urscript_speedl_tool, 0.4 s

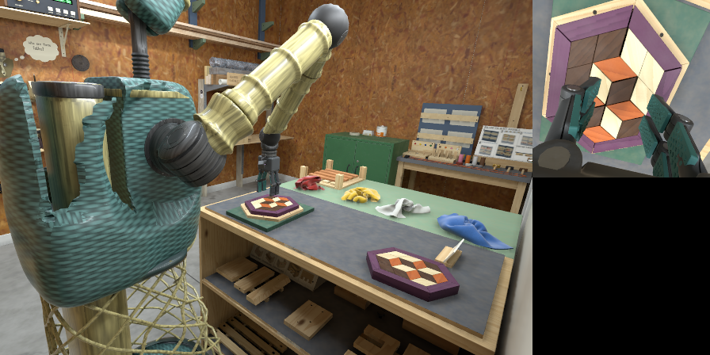R 24 392 1210, 1 100 0, -74 1 67, 61. Base. Camera 508, 1 27 96, 100 -4 0

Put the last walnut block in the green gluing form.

speedl(in_tool([0.053, -0.022, -0.213, 0.00, 0.02, 0.00]), a=5)
rq_move(1)
set_base([0.000, 0.000, 0.000])
